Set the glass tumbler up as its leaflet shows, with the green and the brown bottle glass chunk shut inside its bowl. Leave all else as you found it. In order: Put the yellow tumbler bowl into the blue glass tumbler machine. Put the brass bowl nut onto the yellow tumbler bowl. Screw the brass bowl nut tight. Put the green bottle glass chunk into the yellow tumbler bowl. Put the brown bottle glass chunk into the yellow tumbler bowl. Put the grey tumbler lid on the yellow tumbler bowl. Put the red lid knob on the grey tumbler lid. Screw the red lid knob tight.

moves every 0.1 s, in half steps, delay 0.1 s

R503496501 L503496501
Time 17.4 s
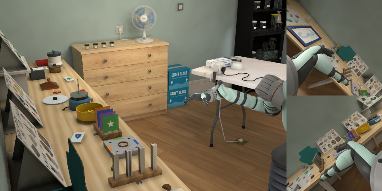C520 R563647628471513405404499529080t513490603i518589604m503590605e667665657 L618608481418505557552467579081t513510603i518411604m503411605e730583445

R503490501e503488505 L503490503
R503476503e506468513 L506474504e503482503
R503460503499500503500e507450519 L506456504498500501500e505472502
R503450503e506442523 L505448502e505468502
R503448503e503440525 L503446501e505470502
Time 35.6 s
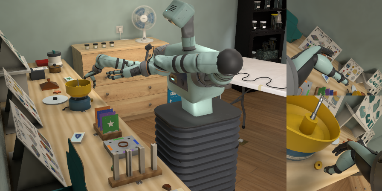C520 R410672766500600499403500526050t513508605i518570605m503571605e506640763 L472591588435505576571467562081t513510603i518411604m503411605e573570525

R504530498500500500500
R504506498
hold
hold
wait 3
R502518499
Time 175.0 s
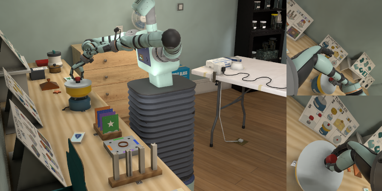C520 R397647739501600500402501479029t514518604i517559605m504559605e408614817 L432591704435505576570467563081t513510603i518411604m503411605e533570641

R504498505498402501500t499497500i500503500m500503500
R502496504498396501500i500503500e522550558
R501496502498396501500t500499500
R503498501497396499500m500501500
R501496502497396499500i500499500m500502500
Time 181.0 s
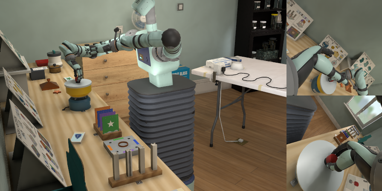C520 R398647740500600501552501415025t512521604i517558605m503559605e410623820 L432591704435505576570467563081t513510603i518411604m503411605e533570641

R501496502500608500500e511506552
R500496500498608501500
R500496500498608501500
R501496502498606501500e491482491
R500496500500608500500
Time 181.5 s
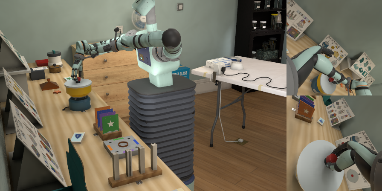C520 R398647740500600501454501411025t513521604i518559605m503559605e412623832 L432591704435505576570467563081t513510603i518411604m503411605e533570641

R500496500500608500500
R501496502498606501500
R499496503500594500500
R499494503501574502500t501514497i500490498m501495499
R499494503501544502500t500505499i500497499m500499499
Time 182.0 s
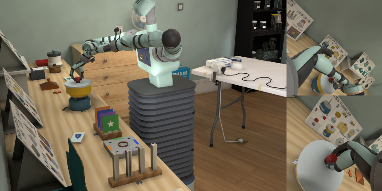C520 R398647739500600500401500487025t513521604i518558605m503558605e408613818 L432591703435505576570467563081t513510603i518411604m503411605e533570641

R499496503500512500500t500500499i500501500m500501500
R502496504499476498500t500500499i499502500m500502500e506532517
R502496504499444498500t501500500i500503500m500503500
R503498503499420498500t500499500i500503500m500503500
R503498503500406500500t500498500i500503500
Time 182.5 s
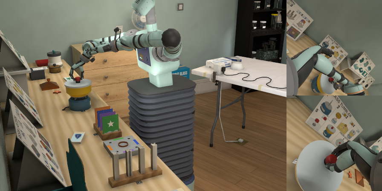C520 R398647739501600500405501470030t513518604i518561605m503561605e408614818 L432591704435505576570467563081t513510603i518411604m503411605e533570641

R502498504498400501500i500502500
R502498504498398501500i500499500m500501500
R501498502497398499500t500498500i500499500
R501496502497396499500i500500501m500501500e507522506
R503496501497398499500i500501500
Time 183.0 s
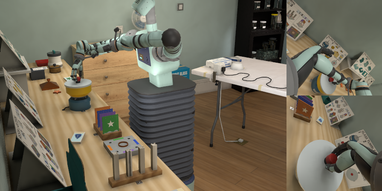C520 R398647740500600501470501405034t513516604i518562605m503563605e412623831 L432591704435505576570467563081t513510603i518411604m503411605e533570641

R503498501499398498500i500501500
R501496502499398498500e492498449
R503496501499400498500
R503496501500400500500
R503496501500406500500t500502500i500498500m500498500
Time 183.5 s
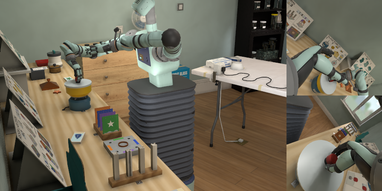C520 R398647740500600500563500422035t513515604i518563605m503563605e411624821 L432591704435505576570467563081t513510603i518411604m503411605e533570641

R503496501500440500500t500505500i500496500m500496500
R503496501500478500500i500496500
Ri500496500m500496500
Rt500498500i500496500m500496500
Ri500496500m500496500
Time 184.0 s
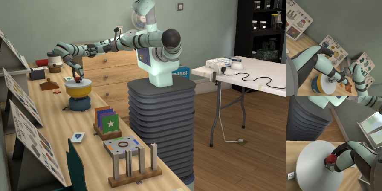C520 R398647740500600499587499450028t513519604i518559605m503559605e409619811 L432591704435505576570467563081t513510603i518411604m503411605e533570641

Rt500503500i500498500m501500500
R501498502501504502500t501511498i500494498m501498499
R499498503500528500500t501518496i500490497m500496498
R501498502500558500500t501518495i499489497m500494498
R501498502500584500500t501517496i499488497m500493498e511530557
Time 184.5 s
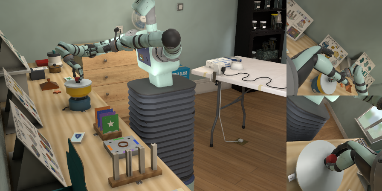C520 R398647740500600500578500437025t513520604i518557605m503558605e409620814 L432591704435505576570467563081t513510603i518411604m503411605e533570641

R501498502500600500500
R501498502500606500500
R500498500498608501500i499487496e509504553
R500498500498608501500
R499498503498608501500e500486513
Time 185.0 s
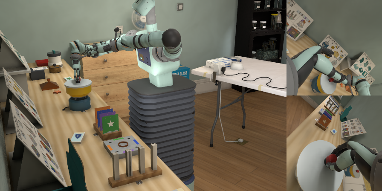C520 R398647739500600501492501400024t513521604i518557605m503558605e412624830 L432591704435505576570467563081t513510603i518411604m503411605e533570641

R499498503500608500500
R499498503500608500500
R499498503500608500500
R499498503500604500500
R500496504499592503500
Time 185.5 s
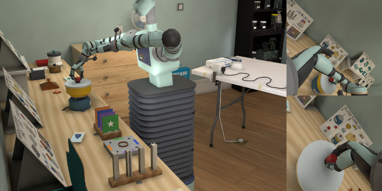C520 R398647739501600500410501456024t514521604i518557605m503558605e409617825 L432591703435505576570467563081t513510603i518411604m503411605e533570641

R500496504499572503500t500513497i499491498m500495499
R500496504501542502500t500505499i500497499m500498499
R502496504500512500500t499500500i500501500m500501500
R502496504500476500500t500499500i500502500m500502500e504532518
R502498504500444500500t500498500i500502500m500502500
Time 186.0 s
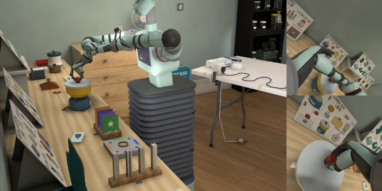C520 R397647739500600500400500496027t514519605i518559605m503559605e407607813 L432591703435505576570467563081t513510603i518411604m503411605e533570641

R503498505499420498500t499498500i500502500m500503500
R502498504499406498500t499497500i500503500m500504500
R501496502498400501500t499497500
R503496501498398501500i500502500
R503496501498398501500t500499500
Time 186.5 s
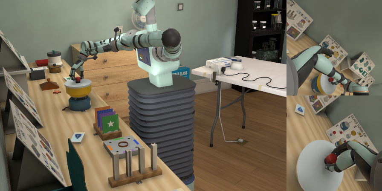C520 R398647740501600502435502424034t514516605i518562605m503563605e410620828 L432591704435505576570467563081t513510603i518411604m503411605e533570641

R501496502496398500500e509524511
R499496503496400500500
R501496502497400499500t499500500
R501496502499400498500e492502449
R503496501499402498500
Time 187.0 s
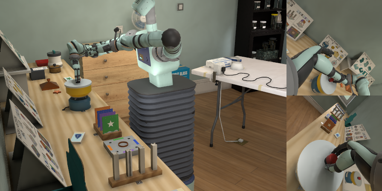C520 R398647740500600501526501403035t513515605i518563605m503563605e412624829 L432591704435505576570467563081t513510603i518411604m503411605e533570641

R502496499500400500500
R500496500500406500500t500503500i499497500m500497500
R503496501500442500500t500506500i499495500m500495500
R503496501500478500500
Rt500505500i500495500m500495500
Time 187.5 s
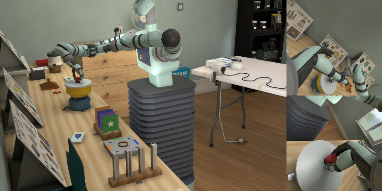C520 R398647740500600500585500447029t513518605i517560605m503560605e409619813 L432591703435505576570467563081t513510603i518411604m503411605e533570641

Rt500500499i500495500m500495500
Rt500502500i500499500m500499500
Rt500509498i500496499m500498499
Rt501517496i500492497m500496498
Rt502522494i500488497m500494498
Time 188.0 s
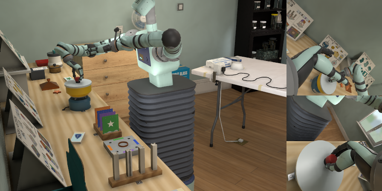C520 R398647740500600500585500447026t513519605i518558605m503558605e409619812 L432591704435505576570467563081t513510603i518411604m503411605e533570641

Ri499488497
R503496501500514500500t502526491i499484495m501492497
R503496501501544502500t502527490i499483494m501491496
R503496501501572502500t502528489i499481493m501489496
R503496501500594500500e512528565
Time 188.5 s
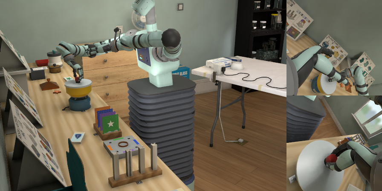C520 R398647740500600501570501429023t513521604i518557605m503557605e409620816 L432591704435505576570467563081t513510603i518411604m503411605e533570641

R501496502498604501500
R500496500498608501500
R500496500500608500500e506494541
R498496501500606500500
R498496501498596501500
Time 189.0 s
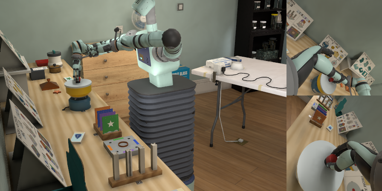C520 R398647739500600501478501402023t512521604i518557605m504558605e412623831 L432591704435505576570467563081t513510603i518411604m503411605e533570641

R499496503498574501500
R497496503498548501500
R497496503501524502500t508528490i499483494
hold
R496496506
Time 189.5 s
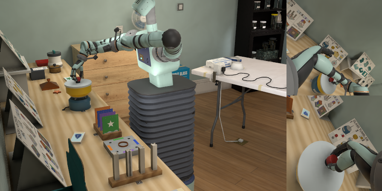C520 R398647739500600500434500425023t508521604i519555605m504558605e411619830 L432591703435505576570467563081t513510603i518411604m503411605e533570641

R496496506500500500500t510529489
hold
Rt511529489
R502498504500500500500
hold
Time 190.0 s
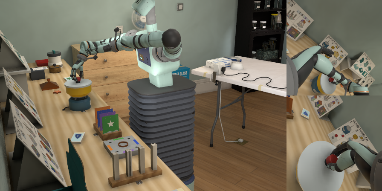C520 R398647739500600499435499424023t509521604i519555605m504558605e411619830 L432591703435505576570467563081t513510603i518411604m503411605e533570641

hold
hold
R501496502500500500500t512529489
hold
hold
hold
